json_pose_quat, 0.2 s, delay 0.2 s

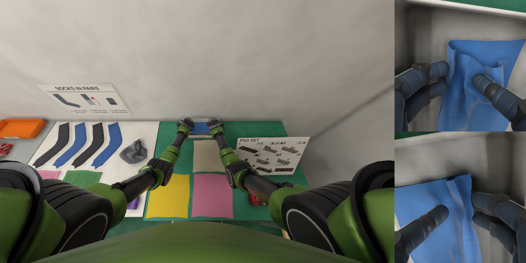R 670 -111 832, 14 0 -99, -99 4 -14, 24, tips 0 -21 145, 12 21 146, -12 20 147. L 672 67 834, 14 0 -99, 99 3 14, 24, tips 0 21 146, 12 -20 146, -12 -20 147. Base. Head 0 58. Camera 105 0 1729, 53 0 -85, 0 -100 0
{"right": {"position": [0.670, -0.111, 0.832], "rotation": [0.053, -0.692, 0.718, -0.048], "gripper": 0.024, "thumb": [0.000, -0.021, 0.145], "index": [0.012, 0.021, 0.146], "middle": [-0.012, 0.020, 0.147]}, "left": {"position": [0.672, 0.067, 0.834], "rotation": [0.052, 0.695, 0.716, 0.049], "gripper": 0.024, "thumb": [0.000, 0.021, 0.146], "index": [0.012, -0.020, 0.146], "middle": [-0.012, -0.020, 0.147]}, "base": [0.000, 0.000, 0.000], "head": [0.001, 1.013]}

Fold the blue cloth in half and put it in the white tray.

{"right": {"position": [0.667, -0.111, 0.875], "rotation": [0.052, -0.689, 0.721, -0.048], "index": [0.012, 0.020, 0.147]}, "left": {"position": [0.667, 0.065, 0.877], "thumb": [0.000, 0.022, 0.146], "index": [0.012, -0.020, 0.147], "middle": [-0.012, -0.020, 0.146]}}
